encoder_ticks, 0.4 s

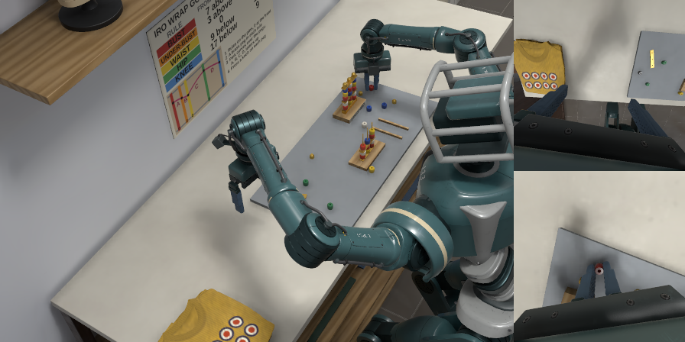R joints 102 42 -113 58 -74 81 -120, 585 -372 834, 0 0 -100, -72 -69 0, 16. L joints -14 130 34 95 131 -98 26, 390 342 1087, 0 0 -100, 0 -100 0, 110. Torso joints 264. Base. Camera -439 1055 2289, 52 -46 -72, -73 -68 -10
3203,2523,759,2707,1202,2974,678,16,1883,3531,2437,3134,3534,928,2345,110,264,0,0,2048

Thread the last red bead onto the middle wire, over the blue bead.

3305,2520,747,2731,1233,3054,738,0,1883,3531,2437,3133,3534,927,2345,110,264,0,0,2048
